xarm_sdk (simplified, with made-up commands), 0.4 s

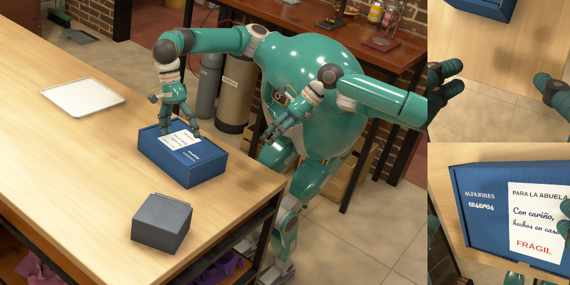R 625 17 928, -3 43 -90, 5 -90 -43, 122, tips 0 -70 146, 12 69 147, -12 69 147. L 438 208 966, 43 -26 -86, -88 -34 -33, 70, tips 0 44 144, 12 -43 145, -12 -43 145. Base. Camera 1459 955 1716, -61 -58 -54, -75 64 15
right.set_servo_cartesian([624.9, 16.9, 927.9, -154.4, 0.6, 3.2])
right.set_gripper_position(822)
right.move_thumb(0.0, -70.3, 145.9)
right.move_index(11.5, 68.6, 146.7)
right.move_middle(-11.5, 68.9, 147.0)
left.set_servo_cartesian([437.8, 208.2, 966.0, -159.0, -22.3, -76.8])
left.set_gripper_position(472)
left.move_thumb(0.0, 44.0, 143.9)
left.move_index(11.5, -43.1, 145.1)
left.move_middle(-11.5, -43.2, 145.0)
base.move(0.0, 0.0, 0.0)

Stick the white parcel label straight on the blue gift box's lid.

right.set_servo_cartesian([633.4, 19.1, 913.7, -154.5, 0.2, 3.0])
right.set_gripper_position(825)
right.move_thumb(0.0, -70.4, 145.8)
right.move_index(11.5, 68.9, 146.8)
right.move_middle(-11.5, 68.2, 146.6)
left.set_servo_cartesian([437.5, 208.1, 966.1, -159.0, -22.4, -76.9])
left.set_gripper_position(469)
left.move_thumb(0.0, 43.5, 143.3)
left.move_index(11.5, -43.2, 145.1)
left.move_middle(-11.5, -43.2, 145.1)
base.move(-0.1, 0.0, 0.0)
